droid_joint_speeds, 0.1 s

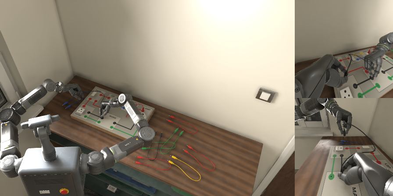R joints 92 62 -75 91 127 -67 -8, 504 -217 908, -38 45 -81, 74 67 3, 0, tips 20 37 124, 17 54 124, 6 44 69, -10 41 61, -21 40 55. L joints 104 19 -77 71 107 -54 28, 594 -79 995, -31 -54 -78, -84 55 -4, 1, tips 11 -35 124, 16 -57 126, 7 -45 65, -10 -42 58, -21 -41 53. Torso joints 168. Base. Camera -694 -438 2364, 68 -5 -74, -6 -100 2

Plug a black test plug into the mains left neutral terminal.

[0.00, 0.04, 0.10, -0.01, 0.10, 0.00, -0.02, 1.00, 0.000, 0.000, 0.000, 0.000, 0.000, 0.000, 0.000, 0.000, 0.000, 0.000, 0.000, 0.000, 0.000, 0.000, 0.000, 0.00, 0.01, 0.00, 0.02, 0.00, 0.00, 0.01, 1.00, 0.000, 0.000, 0.000, 0.000, 0.000, 0.000, 0.000, 0.000, 0.000, 0.000, 0.000, 0.000, 0.000, 0.000, 0.000, 0.000, 0.000, 0.000, 0.00]
